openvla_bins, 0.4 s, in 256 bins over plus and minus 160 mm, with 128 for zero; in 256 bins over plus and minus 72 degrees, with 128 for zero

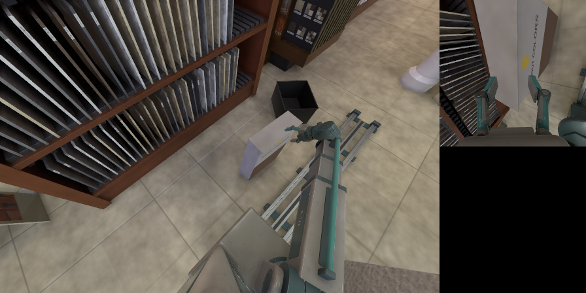R 394 -65 957, -36 0 93, 50 84 19, 60. Base. Camera 1421, 0 -48 -88

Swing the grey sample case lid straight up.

116 127 158 128 128 128 159 128 128 128
